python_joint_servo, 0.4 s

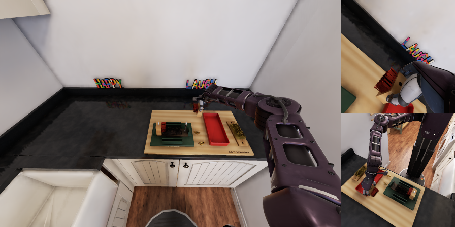R joints 89 35 -110 62 -108 42 -134, 673 -238 137, -1 0 -100, 100 -10 -1, 49, tips 14 11 105, 19 73 107, 5 72 105, -8 35 47, -18 35 43. Torso joints 807. Camera 134 -9 622, 71 -5 -70, -7 -100 0
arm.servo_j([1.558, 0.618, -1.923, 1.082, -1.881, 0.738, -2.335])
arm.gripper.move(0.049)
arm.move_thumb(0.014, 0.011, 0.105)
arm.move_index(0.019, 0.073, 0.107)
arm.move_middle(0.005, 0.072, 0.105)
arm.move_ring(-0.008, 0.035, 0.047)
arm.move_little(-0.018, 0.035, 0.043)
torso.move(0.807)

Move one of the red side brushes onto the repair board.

arm.servo_j([1.425, 0.548, -1.918, 0.909, -1.876, 0.619, -2.386])
arm.gripper.move(0.034)
arm.move_thumb(0.014, 0.046, 0.094)
arm.move_index(0.019, 0.062, 0.107)
arm.move_middle(0.004, 0.047, 0.098)
arm.move_little(-0.017, 0.034, 0.043)
